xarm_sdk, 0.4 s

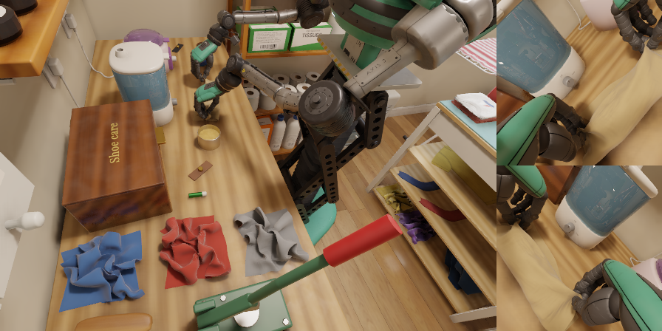R 411 -304 45, -1 -1 -100, 94 33 -1, 0, tips 16 46 121, 21 57 126, 4 54 124, -12 50 122, -28 52 109. L 419 -115 28, 0 0 -100, -95 33 0, 0, tips 15 -46 121, 21 -57 126, 4 -54 124, -12 -51 122, -28 -53 109. Base. Camera 492 596 614, -21 -59 -78, -97 22 10
right.set_servo_cartesian([411.0, -304.2, 45.3, -179.5, 0.2, 109.3])
right.set_gripper_position(0)
right.move_thumb(16.0, 46.4, 121.3)
right.move_index(20.7, 57.3, 125.9)
right.move_middle(4.4, 54.2, 124.4)
right.move_ring(-12.3, 49.9, 121.8)
right.move_little(-27.9, 51.7, 109.1)
left.set_servo_cartesian([418.8, -114.6, 28.3, 179.7, -0.1, -109.0])
left.set_gripper_position(0)
left.move_thumb(14.8, -45.9, 120.9)
left.move_index(20.6, -57.1, 125.7)
left.move_middle(4.1, -54.1, 123.9)
left.move_ring(-12.2, -50.8, 121.7)
left.move_little(-27.9, -53.0, 108.9)
base.move(0.0, 0.0, 0.0)

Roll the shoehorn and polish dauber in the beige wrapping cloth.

right.set_servo_cartesian([408.3, -304.5, 52.5, -179.5, 0.2, 109.3])
right.move_thumb(18.1, 63.8, 112.8)
right.move_index(19.7, 40.8, 119.5)
right.move_middle(4.8, 48.1, 121.3)
right.move_ring(-12.3, 49.8, 121.8)
right.move_little(-27.9, 52.1, 109.1)
left.set_servo_cartesian([410.9, -114.1, 43.7, 179.7, -0.1, -109.0])
left.move_thumb(17.8, -63.1, 112.5)
left.move_index(19.6, -40.1, 118.7)
left.move_middle(4.0, -50.2, 121.8)
left.move_ring(-12.2, -50.7, 121.7)
left.move_little(-27.8, -52.9, 108.9)
base.move(0.0, 0.1, 0.0)
